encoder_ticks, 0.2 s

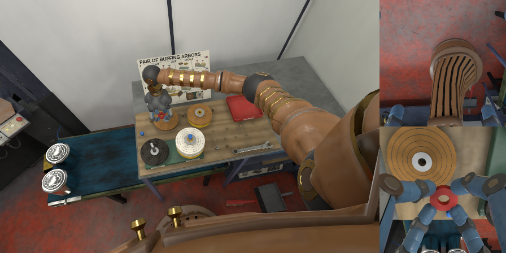R joints 27 58 -93 84 -121 84 110, 671 -35 151, -1 0 -100, -64 77 1, 35, tips 0 -26 179, 28 0 179, 0 28 179, -26 0 179. L joints 43 72 94 128 107 98 -136, -32 668 359, 0 0 -100, 82 58 0, 195, tips 0 110 179, 110 0 179, 0 -110 179, -110 0 179. Torso joints 641. Base. Head -17 60. Camera 100 -16 988, 47 -15 -87, -29 -96 0
2353,2707,987,3007,670,3007,3302,35,0,-26,179,28,0,179,0,28,179,-26,0,179,2538,2867,3118,3507,3262,3163,505,195,0,110,179,110,0,179,0,-110,179,-110,0,179,641,0,0,2048,1853,2733

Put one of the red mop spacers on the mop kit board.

2334,2696,986,2915,664,2953,3245,20,0,-19,175,18,0,174,0,17,175,-16,0,174,2538,2867,3118,3507,3263,3163,505,195,0,110,179,110,0,179,0,-110,179,-110,0,179,641,0,0,2048,1853,2733
